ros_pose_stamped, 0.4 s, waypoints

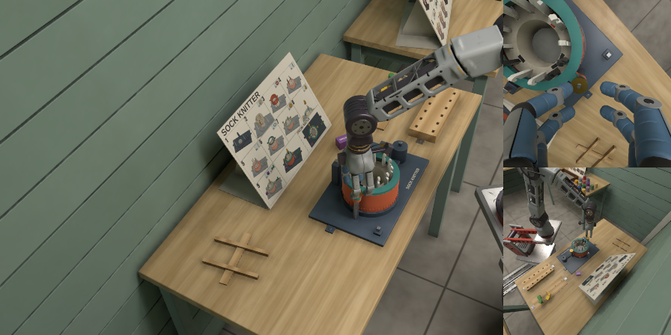R 785 -55 172, 0 0 -100, -12 99 0, 35, tips 18 -26 147, 18 25 147, -18 25 146, -18 -25 146. Camera 1029 940 1335, 2 -69 -72, -99 8 -10
pose: {position: {x: 0.7848, y: -0.0550, z: 0.1723}, orientation: {x: 0.059, y: -0.998, z: 0.002, w: 0.001}}
gripper: {position: 0.0346}
thumb: {thumb_x: 0.0183, thumb_y: -0.0257, thumb_z: 0.1468}
index: {index_x: 0.0184, index_y: 0.0250, index_z: 0.1467}
middle: {middle_x: -0.0184, middle_y: 0.0255, middle_z: 0.1462}
ring: {ring_x: -0.0184, ring_y: -0.0251, ring_z: 0.1464}

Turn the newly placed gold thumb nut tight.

pose: {position: {x: 0.7859, y: -0.0529, z: 0.1680}, orientation: {x: 0.431, y: -0.902, z: 0.003, w: 0.000}}
gripper: {position: 0.0349}
thumb: {thumb_x: 0.0188, thumb_y: -0.0254, thumb_z: 0.1472}
index: {index_x: 0.0184, index_y: 0.0249, index_z: 0.1468}
middle: {middle_x: -0.0184, middle_y: 0.0262, middle_z: 0.1466}
ring: {ring_x: -0.0184, ring_y: -0.0247, ring_z: 0.1465}
